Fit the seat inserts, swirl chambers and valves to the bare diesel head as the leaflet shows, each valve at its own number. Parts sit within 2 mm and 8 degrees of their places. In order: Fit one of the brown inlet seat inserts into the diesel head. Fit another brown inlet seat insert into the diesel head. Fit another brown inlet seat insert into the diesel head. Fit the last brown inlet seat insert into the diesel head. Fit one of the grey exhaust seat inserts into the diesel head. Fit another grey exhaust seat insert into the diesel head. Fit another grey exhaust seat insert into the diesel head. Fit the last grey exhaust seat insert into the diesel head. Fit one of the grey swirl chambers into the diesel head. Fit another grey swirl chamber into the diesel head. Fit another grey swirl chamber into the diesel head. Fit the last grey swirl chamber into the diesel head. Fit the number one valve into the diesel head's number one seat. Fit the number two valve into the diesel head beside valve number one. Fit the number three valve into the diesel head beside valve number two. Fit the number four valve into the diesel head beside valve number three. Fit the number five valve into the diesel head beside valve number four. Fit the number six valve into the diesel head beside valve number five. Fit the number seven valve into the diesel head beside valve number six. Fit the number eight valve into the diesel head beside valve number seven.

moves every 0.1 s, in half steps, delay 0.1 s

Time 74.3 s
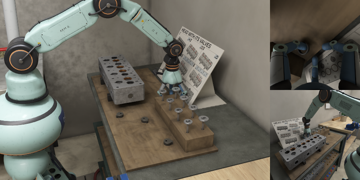C527 R538666553500600500589500546043t500470632i525515633m474515632e472550534

hold
hold
hold
R500488500500490500500
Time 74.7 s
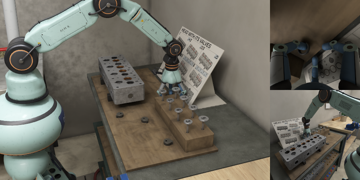C527 R538666554500600500589500546043t500470632i525515633m474515632e471550535

R499472499500482500500
R496454496500478500500
R490446490500476500500
R478466480500478500500
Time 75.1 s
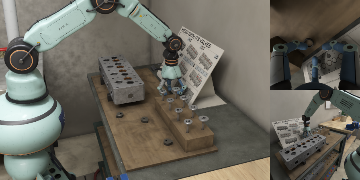C527 R537659553500600500582500558043t500470633i525515633m474515632e469546534

R471492473500480500500
R480510481500486500500
R493518493
R500518500
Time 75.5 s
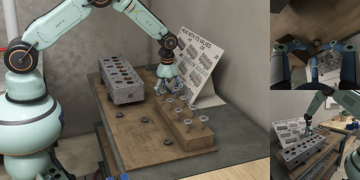C527 R532658549501600500574499567043t500470633i525515633m474515632e466540532

R500510500
hold
R500500500
hold
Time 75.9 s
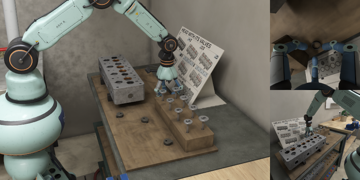C527 R532659549501600500574500567043t500470633i525515633m474515632e467541532

hold
R503512503
R504524504t500502500m501499500
R504530504t500505499i495497498m505497498
R503528503t500506500i496498500m504498500
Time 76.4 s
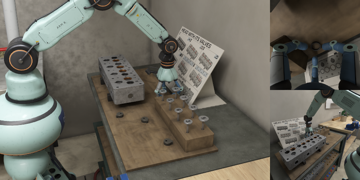C527 R533662549500600500574500567043t500470633i525515633m474515632e468543533

R501520501t500502500i497498500m503498500
R500512500t500507497i491495496m508495496
Rt500503500i497498500m503498500
Ri497498501m503498501
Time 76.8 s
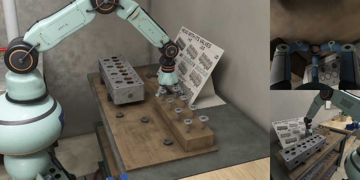C527 R533667550500600500574500567032t500476632i520512632m479512631e470546533

Rt500500501i497498500m502499500
Rt500500499i497498498
Rt500502499i496497498m504498498
Ri496498498
hold
